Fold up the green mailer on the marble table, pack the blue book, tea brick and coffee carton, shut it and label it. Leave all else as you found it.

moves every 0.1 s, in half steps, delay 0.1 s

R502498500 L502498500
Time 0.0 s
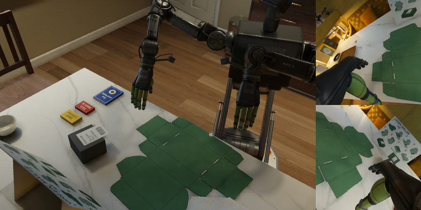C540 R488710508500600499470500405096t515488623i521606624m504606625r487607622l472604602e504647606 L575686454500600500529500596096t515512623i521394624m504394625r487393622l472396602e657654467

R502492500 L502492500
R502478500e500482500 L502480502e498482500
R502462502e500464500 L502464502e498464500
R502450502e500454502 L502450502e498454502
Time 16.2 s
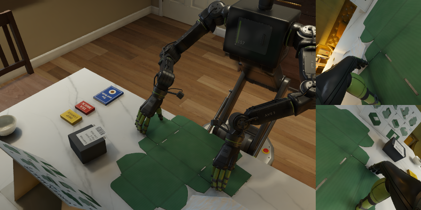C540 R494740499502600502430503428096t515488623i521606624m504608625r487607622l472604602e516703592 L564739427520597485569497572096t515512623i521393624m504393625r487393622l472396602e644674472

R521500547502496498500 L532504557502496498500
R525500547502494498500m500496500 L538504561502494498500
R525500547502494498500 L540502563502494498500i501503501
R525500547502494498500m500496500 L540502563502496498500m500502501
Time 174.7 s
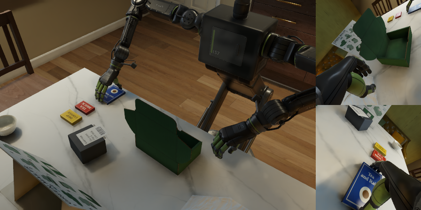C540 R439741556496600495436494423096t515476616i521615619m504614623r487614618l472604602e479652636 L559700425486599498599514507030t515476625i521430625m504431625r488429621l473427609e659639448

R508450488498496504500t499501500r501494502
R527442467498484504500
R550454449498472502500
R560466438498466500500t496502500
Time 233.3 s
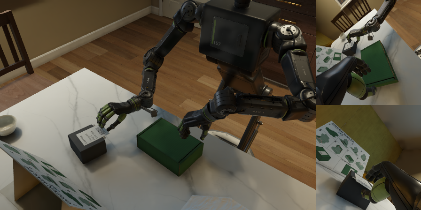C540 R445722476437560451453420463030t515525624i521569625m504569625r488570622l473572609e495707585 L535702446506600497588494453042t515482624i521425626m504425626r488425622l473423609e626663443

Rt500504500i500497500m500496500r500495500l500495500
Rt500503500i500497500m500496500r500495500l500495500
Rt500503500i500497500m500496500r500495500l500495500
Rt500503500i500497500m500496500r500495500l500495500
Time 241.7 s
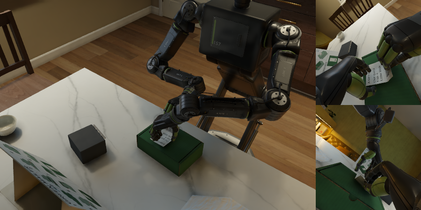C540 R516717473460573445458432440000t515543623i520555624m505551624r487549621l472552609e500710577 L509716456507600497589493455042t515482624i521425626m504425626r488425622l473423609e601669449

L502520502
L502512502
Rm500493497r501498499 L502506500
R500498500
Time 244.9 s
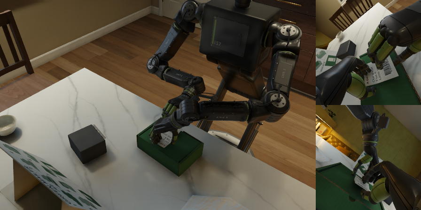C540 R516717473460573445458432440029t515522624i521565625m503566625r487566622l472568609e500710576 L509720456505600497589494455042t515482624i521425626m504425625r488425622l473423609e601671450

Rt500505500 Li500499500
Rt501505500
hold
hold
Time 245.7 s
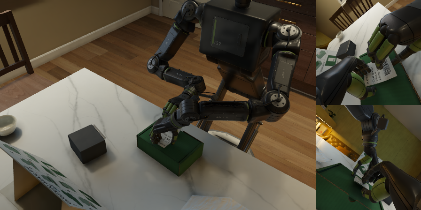C540 R516716473460573445458432440025t515527624i521566625m503566625r487567622l472569609e500710576 L509720456505600497589494455042t515482624i521425625m504425625r488425622l473423609e601671450

hold
R508500508 Li501499500
R515498518
R517496525e502502510
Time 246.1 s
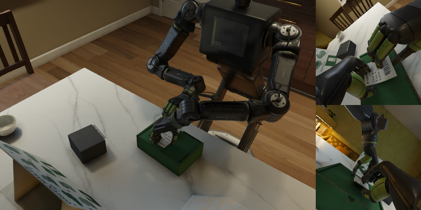C540 R517716474460573445458432440025t515527624i521566625m503566625r487567622l472569609e500710577 L509720456505600497589494455042t515482624i521425625m504425625r488425622l473423609e601671450

R515492528t500493500i500508500m501508500r500508500l500508500
R505478534504500498500t500486500i500514500m501514500r500511500l500514500 Li500499500
R489464542508498494500r500511500
R461454545518498489500r500508500 L504510502
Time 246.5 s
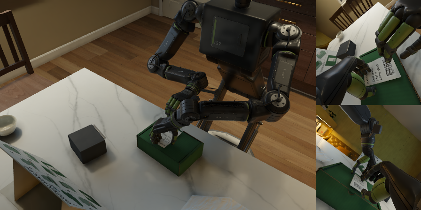C540 R520714480461574445457433439037t515521624i521573625m504573625r487573622l472575609e500711580 L509720456505600497589494455042t515482624i522425625m504425625r488425622l473423609e601671450

R437448544527496483500e437456516 L508504504i499499500
R429444542531496479500e426442512 L518498517i499500500
R427446544531496479500e430434514 L525496529i500501500
R429446544533494481500 L531500535500500496500i500501500m501497501
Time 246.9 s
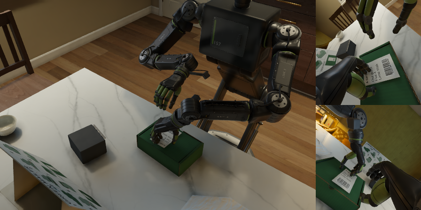C540 R508704490472587459452450428052t515513624i521580625m504580625r487580622l472582609e488702584 L510720457505600497589494455045t515482624i521424625m503420627r488425622l473423609e603671450

R435448542531494481500 L533506535500500496500m501500500
R455462531522496485500 L523512523500500496500m501502500
R475480517512498492500 L514516510m500504499
R490492506506500496500 L510510504m501504499
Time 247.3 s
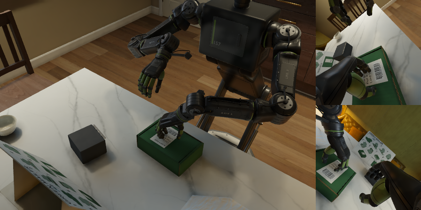C540 R494693499486596477449473418053t515513624i521580625m504580625r487581622l472582609e476688588 L515720463506600496589493456045t515482624i521425625m504418627r488425622l473423609e607672448

L512504506m501505500
R504498500 L516498510m501505500
L520492517
L523496521m500502499
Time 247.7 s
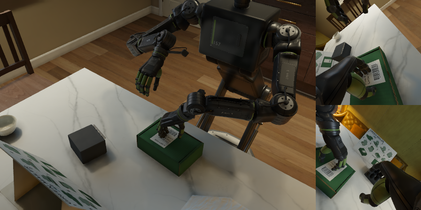C540 R493693500488597479449476417053t515513624i521580625m504580625r487581622l472582609e475687588 L517720465507600497589492455043t515482624i521425625m504423626r488425622l473423609e608673448

L521502521
L514510514
L508508506m500499500
L506488502
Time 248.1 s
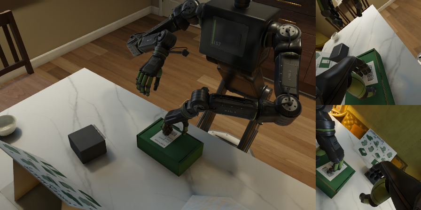C540 R493692500488597479449476417053t515513624i521580625m504580625r487581622l472582609e475687588 L520721468508600497589492455041t515482624i521425625m504426625r488425622l473423609e611673448

L508468498t500506500i501493500m500492501r500494500l500494500
L529450479t500510500i500489500m500488500r500489500l500489500
L557444462i500491500m500491500
L576448448e571466480
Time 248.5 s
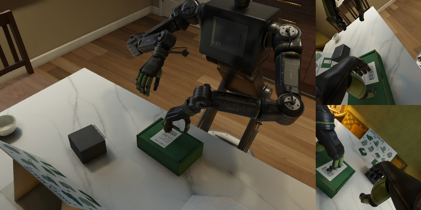C540 R493693500488597479449476417053t515513624i521580625m504580625r487581622l472582609e475687588 L523715467508600497589491455052t515486625i521419625m504419626r488420622l473417610e614671446

L582454442e579466484
L584456441
L584458443
L584458443
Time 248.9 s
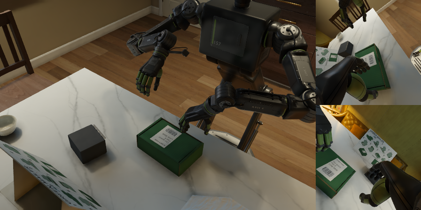C540 R493692500488597479449476417053t515513624i521580625m504580625r487581622l472582609e475687588 L541705455507600497589492456062t515492624i521415625m504415625r488414622l473412609e631664443

L578460446
L549474467
hold
hold
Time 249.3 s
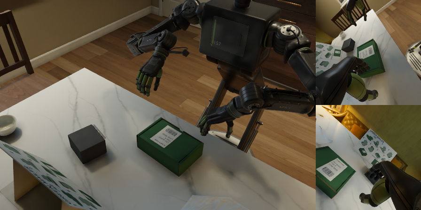C540 R493692500488597479449476417053t515513624i521580625m504580625r487581622l472582609e475687588 L556697444507600497589492455062t515492624i521415625m504415625r488414622l473412609e645660444

L498498502
hold
hold
hold
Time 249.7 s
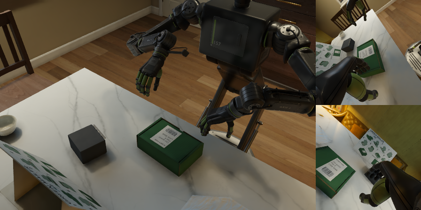C540 R493693500488597479449476417053t515513624i521580625m504580625r487581622l472582609e475687588 L556697444508600497589492455062t515492624i521415625m504415625r488414622l473412609e645660444

R502498502
R502498502
hold
hold
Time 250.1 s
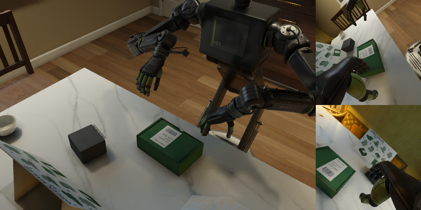C540 R493692500488597479449476417053t515513624i521580625m504580625r487581622l472582609e475687588 L556697444508600497589492455062t515492624i521415625m504415625r488414622l473412609e645660444

hold
hold
hold
hold
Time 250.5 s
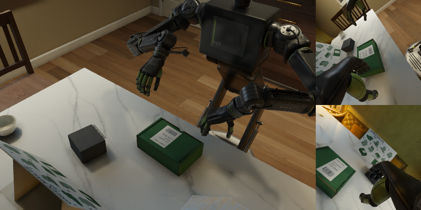C540 R493692500488597479449476417053t515513624i521580625m504580625r487581622l472582609e475687588 L556697444508600497589492455062t515492624i521415625m504415625r488414622l473412609e645660444

done
